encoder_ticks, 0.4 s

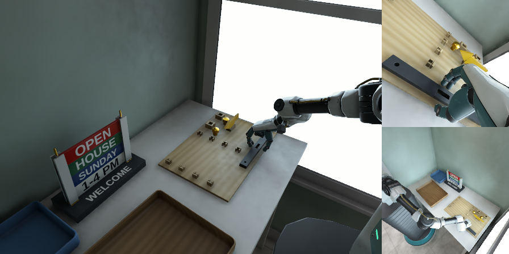R joints -21 65 59 107 -28 -43, 256 -691 25, 0 0 -100, 98 -18 0, 42, tips 15 18 124, 23 75 126, 6 75 125, -10 40 66, -21 39 59. Torso joints 456. Base. Camera 182 179 698, 32 -75 -58, -91 -41 3
1814,2787,2725,3271,1733,1554,42,15,18,124,23,75,126,6,75,125,-10,40,66,-21,39,59,456,0,0,2048

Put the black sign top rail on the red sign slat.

1818,2786,2723,3268,1732,1554,31,15,26,125,23,69,126,6,67,126,-10,40,66,-21,39,59,456,0,0,2048
